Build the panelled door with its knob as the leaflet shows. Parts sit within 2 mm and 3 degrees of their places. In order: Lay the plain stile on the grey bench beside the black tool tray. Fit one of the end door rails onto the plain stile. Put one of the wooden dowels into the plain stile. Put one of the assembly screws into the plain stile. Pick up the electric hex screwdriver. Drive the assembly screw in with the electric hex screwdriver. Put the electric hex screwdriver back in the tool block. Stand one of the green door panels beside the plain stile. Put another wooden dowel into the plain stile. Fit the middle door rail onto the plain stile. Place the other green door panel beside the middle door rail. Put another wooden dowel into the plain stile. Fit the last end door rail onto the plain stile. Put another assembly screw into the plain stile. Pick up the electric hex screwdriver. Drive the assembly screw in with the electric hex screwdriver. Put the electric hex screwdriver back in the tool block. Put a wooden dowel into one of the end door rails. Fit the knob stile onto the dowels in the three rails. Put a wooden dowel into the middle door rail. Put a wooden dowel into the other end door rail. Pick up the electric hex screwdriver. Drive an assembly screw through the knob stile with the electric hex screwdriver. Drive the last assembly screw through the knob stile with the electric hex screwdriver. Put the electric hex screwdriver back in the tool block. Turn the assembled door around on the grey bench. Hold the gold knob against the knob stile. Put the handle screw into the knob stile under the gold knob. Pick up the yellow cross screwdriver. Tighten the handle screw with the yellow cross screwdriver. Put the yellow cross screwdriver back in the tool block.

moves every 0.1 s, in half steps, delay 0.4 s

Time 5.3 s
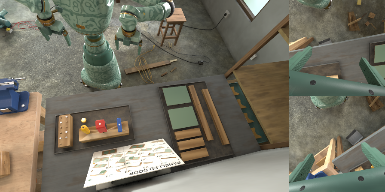C564 R405667406500600500598500479110e340604436 L501665397501600499598499479110e549631447

hold
R483500500
R456500499
R420500497500502500500 L497498501
R389500494
R373498493
R369498493502502501500
R373498493
R377500494499502502500
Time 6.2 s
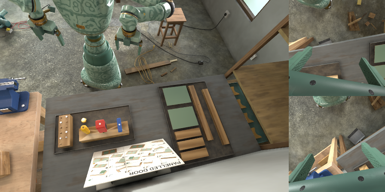C564 R394667405500600500598500478110e333604438 L501665397501600500598499479110e549631447

R398498495
R427498497499502502500
R458498498
R484498498 L502500501
hold
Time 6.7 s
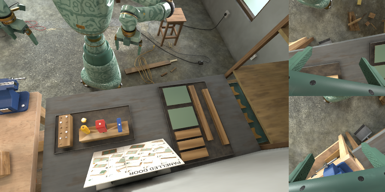C564 R361667403500600500597500477110e311604452 L500665397501600500598499479110e549631447

hold
hold
B501501500
B504503499
B509506497
B514509496
